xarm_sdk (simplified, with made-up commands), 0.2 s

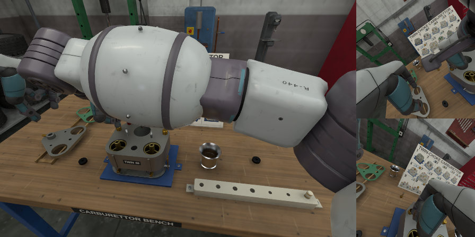R 750 101 978, 2 1 -100, 98 -20 2, 0, tips 30 53 100, 26 57 153, 8 54 93. L 700 279 1045, 0 1 -100, -100 2 0, 23, tips 21 -28 154, 23 -88 155, 8 -54 93. Camera 385 -147 1284, 80 14 -59, 16 -99 -1
right.set_servo_cartesian([749.8, 101.2, 977.8, 179.1, -0.7, 78.3])
right.set_gripper_position(0)
right.move_thumb(29.6, 53.1, 100.3)
right.move_index(26.3, 56.6, 152.6)
right.move_middle(8.0, 54.3, 93.2)
left.set_servo_cartesian([699.7, 279.4, 1045.2, -180.0, 0.5, -91.4])
left.set_gripper_position(162)
left.move_thumb(21.3, -28.0, 153.5)
left.move_index(22.6, -87.9, 155.2)
left.move_middle(8.3, -54.2, 93.4)

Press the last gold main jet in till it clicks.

right.set_servo_cartesian([749.5, 99.8, 981.8, 179.8, 0.1, 78.2])
right.move_thumb(29.8, 55.1, 100.0)
right.move_index(25.3, 61.7, 154.6)
right.move_middle(8.0, 54.3, 93.1)
left.set_servo_cartesian([701.7, 279.5, 1044.0, -180.1, 0.5, -91.4])
left.set_gripper_position(166)
left.move_thumb(21.4, -27.7, 153.5)
left.move_index(22.5, -88.1, 155.1)
left.move_middle(8.2, -54.1, 93.3)
